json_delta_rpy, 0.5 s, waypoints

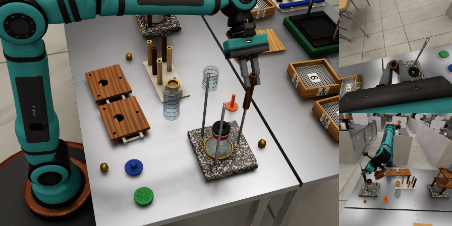R 580 -381 305, -25 -66 -70, -94 35 0, 18. Base. Camera -37 -847 1008, 39 54 -75, 81 -59 0

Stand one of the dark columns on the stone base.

{"arm": {"position": {"x": 0.3, "y": 0.2, "z": -124.2}, "rotation": {"roll": 0.2, "pitch": -0.1, "yaw": 0.1}, "grip": 0.08}}
